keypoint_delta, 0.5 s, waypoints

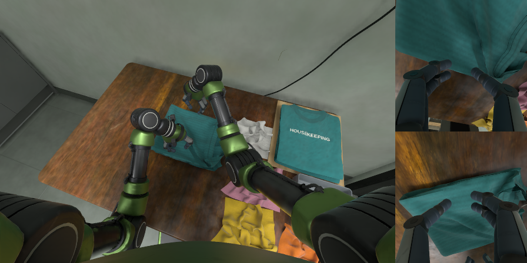R -10 692 523, 6 100 -3, 89 -6 -45, 34, tips 0 -26 145, 12 25 147, -12 25 147. L -76 690 320, 8 100 1, 99 -8 6, 34, tips 0 26 146, 12 -25 147, -12 -25 147. Base. Head 0 60. Camera 778, 0 87 50, 100 0 0

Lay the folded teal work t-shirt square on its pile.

R382510542505501499512496492t500500500i500500500m500500500 L380511542517495500509502500t500500500i500500500m500500500 B500500500 E501500
